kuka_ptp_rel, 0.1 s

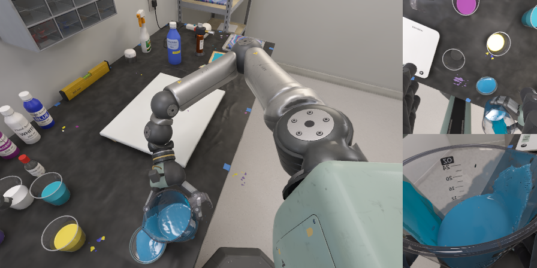R joints 63 84 -79 126 -50 45 139, 312 -184 102, -28 84 -46, 95 17 -26, 90, tips 0 -55 145, 23 54 147, 0 52 146, -23 50 146. L joints 139 -13 -128 61 -74 64 -113, 557 -56 325, 0 0 -100, 0 -100 0, 126, tips 0 76 145, 23 -74 147, 0 -74 147, -23 -74 147. Torso joints 647. Camera 274 -22 627, -3 -65 -76, -100 -2 5

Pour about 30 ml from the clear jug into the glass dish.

R: PTP_REL {A1 0.14, A2 0.86, A3 0.26, A4 0.13, A5 0.12, A6 0.72, A7 -0.74}
R: GRIP(75.1)
